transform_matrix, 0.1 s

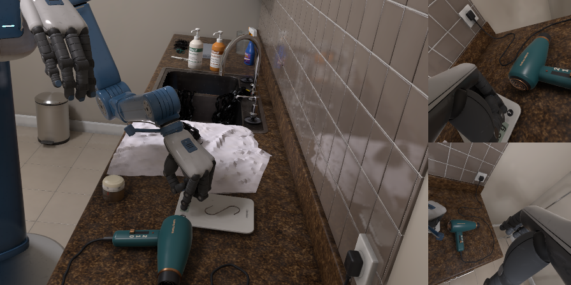R 675 -23 410, 0 0 -100, 100 0 0, 136, tips 21 -15 175, 30 148 177, 6 149 178, -18 150 173, -40 147 146. L 801 233 59, 1 1 -100, -99 -13 -1, 0, tips 30 -63 114, 25 -68 177, 9 -62 106, -14 -57 94, -32 -55 85. Camera 1529 -447 721, -62 66 -43, 69 72 10
right matrix: -0.001 1.000 -0.002 0.675 1.000 0.001 -0.001 -0.023 -0.001 -0.002 -1.000 0.410; gripper: 0.136; thumb: 0.021 -0.015 0.175; index: 0.030 0.148 0.177; middle: 0.006 0.149 0.178; ring: -0.018 0.150 0.173; little: -0.040 0.147 0.146
left matrix: 0.127 -0.992 0.005 0.801 -0.992 -0.127 0.006 0.233 -0.005 -0.006 -1.000 0.059; gripper: 0.000; thumb: 0.030 -0.063 0.114; index: 0.025 -0.068 0.177; middle: 0.009 -0.062 0.106; ring: -0.014 -0.057 0.094; little: -0.032 -0.055 0.085

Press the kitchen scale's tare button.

right matrix: -0.001 1.000 -0.001 0.675 1.000 0.001 -0.001 -0.023 -0.001 -0.001 -1.000 0.410
left matrix: 0.128 -0.992 0.010 0.801 -0.992 -0.128 0.006 0.230 -0.004 -0.010 -1.000 0.040; thumb: 0.030 -0.062 0.114; index: 0.024 -0.067 0.177; ring: -0.014 -0.057 0.095
